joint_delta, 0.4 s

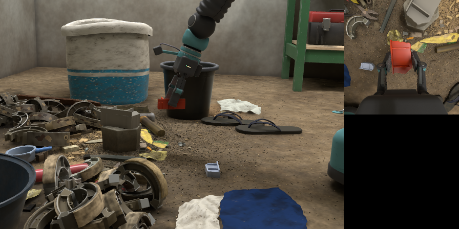R joints -24 62 85 39 21 -73, 671 333 163, 16 32 -93, 89 -46 0, 48. Torso joints 63. Camera -330 1169 430, 75 -63 -23, -64 -77 3

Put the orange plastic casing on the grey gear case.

R471537382286512892495
